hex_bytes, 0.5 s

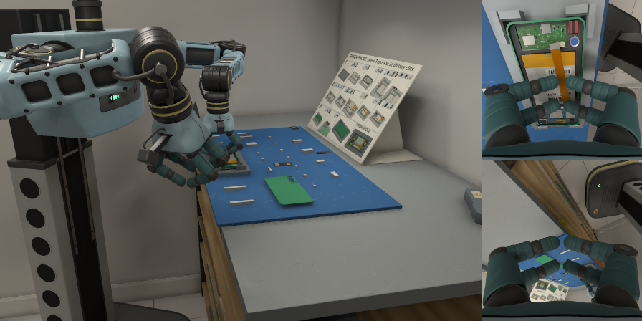R -80 262 637, 15 94 31, -91 0 42, 4, tips 19 -10 109, 19 10 109, -19 9 109, -19 -10 109. L -63 379 1081, 0 100 0, -99 0 -12, 6, tips 19 11 109, 19 -11 109, -19 -10 109, -19 10 108. Base. Camera 401, 0 33 94, 100 1 0

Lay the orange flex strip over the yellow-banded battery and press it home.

800800800800800800F708008008008008008008008008008008008007FD7FD76B800800800F558008008008008117FE8008008008007F37FF800800800
